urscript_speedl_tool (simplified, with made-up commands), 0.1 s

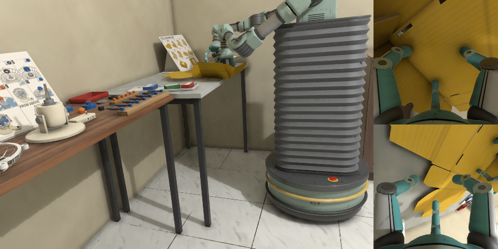R 168 205 2030, -21 85 -49, -34 -53 -78, 75, tips 0 -46 147, 39 23 146, -39 22 147. L 208 251 1764, -6 100 3, -91 -7 41, 105, tips 0 61 146, 53 -31 146, -51 -30 146. Base. Camera 1029, -3 30 95, 100 10 0

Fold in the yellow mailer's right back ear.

right: speedl(in_tool([0.003, -0.007, 0.026, 0.00, 0.00, 0.00]), a=5)
right: rq_move(120)
right: set_thumb([0.000, 0.000, 0.000])
right: set_index([0.000, 0.000, 0.000])
right: set_middle([0.000, 0.000, 0.000])
left: speedl(in_tool([-0.002, 0.005, -0.003, -0.16, 0.00, 0.03]), a=5)
left: rq_move(67)
left: set_thumb([0.000, 0.000, 0.000])
left: set_index([0.000, 0.000, 0.000])
left: set_middle([0.000, 0.000, 0.000])
set_base([0.000, 0.000, 0.00])
